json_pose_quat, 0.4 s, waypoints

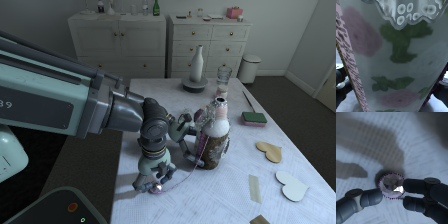R 362 -401 773, 2 0 -100, 97 -24 2, 22, tips 0 -19 130, 12 20 130, -12 20 131. L 556 -455 792, 19 -90 -39, -98 -21 0, 88, tips 0 54 146, 12 -51 147, -12 -51 147. Camera 137 -611 1274, 63 49 -60, 64 -77 4
{"right": {"position": [0.362, -0.401, 0.773], "rotation": [0.008, 0.789, 0.614, 0.007], "gripper": 0.022, "thumb": [0.000, -0.019, 0.130], "index": [0.012, 0.020, 0.130], "middle": [-0.012, 0.020, 0.131]}, "left": {"position": [0.556, -0.455, 0.792], "rotation": [0.347, 0.649, -0.526, 0.427], "gripper": 0.088, "thumb": [0.000, 0.054, 0.146], "index": [0.012, -0.051, 0.147], "middle": [-0.012, -0.051, 0.147]}}

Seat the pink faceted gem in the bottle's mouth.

{"right": {"position": [0.364, -0.402, 0.780], "gripper": 0.021, "thumb": [0.000, -0.021, 0.129], "index": [0.012, 0.019, 0.131], "middle": [-0.012, 0.019, 0.131]}, "left": {"rotation": [0.348, 0.650, -0.524, 0.427], "gripper": 0.073, "thumb": [0.000, 0.046, 0.146], "index": [0.012, -0.042, 0.147], "middle": [-0.012, -0.043, 0.147]}}
